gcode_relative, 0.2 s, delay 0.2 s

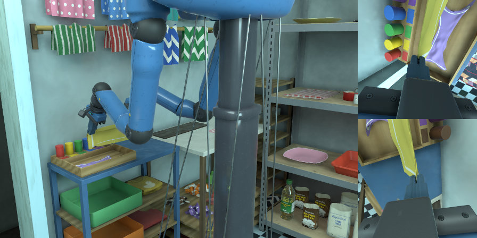R 561 -71 898, 47 0 -88, 88 0 47, 2. L 562 147 899, 47 0 -88, -88 -1 -47, 2. Base. Camera -742 963 1323, 66 -71 -24, -73 -68 -1

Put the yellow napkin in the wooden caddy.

T1 G91 G1 X16.9 Y22.0 Z-5.9 A-0.1 B0.1 C0.0 S0.0
T2 G91 G1 X17.1 Y21.5 Z-6.9 A0.0 B0.0 C0.0 S5.1
